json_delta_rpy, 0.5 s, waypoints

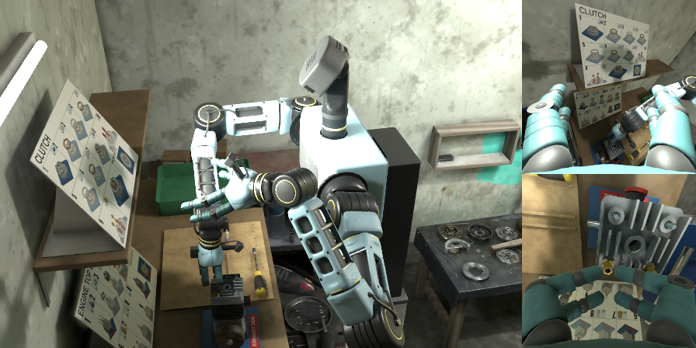R 400 24 208, 9 0 -100, -6 100 0, 12, tips 19 -14 109, 19 14 109, -19 14 109, -19 -14 109. L 385 204 640, 74 -59 -32, -54 -81 24, 112, tips 19 66 131, 19 -66 131, -19 -66 131, -19 66 131. Base. Camera 399 1167 1305, -11 -83 -55, -99 16 -3

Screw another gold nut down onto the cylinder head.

{"right": {"position": {"x": -16.1, "y": 18.2, "z": 0.1}, "rotation": {"roll": 0.1, "pitch": 0.2, "yaw": 75.1}, "thumb": {"thumb_x": 0.0, "thumb_y": -0.2, "thumb_z": 0.1}, "index": {"index_x": 0.0, "index_y": -0.1, "index_z": 0.1}, "middle": {"middle_x": 0.0, "middle_y": -0.3, "middle_z": 0.0}, "ring": {"ring_x": 0.0, "ring_y": 0.3, "ring_z": 0.1}}, "left": {"position": {"x": 0.1, "y": 0.0, "z": 0.0}, "rotation": {"roll": 0.1, "pitch": 0.0, "yaw": 0.0}}, "base": {"forward": -0.2, "left": 0.1, "turn_left": 0.0}}
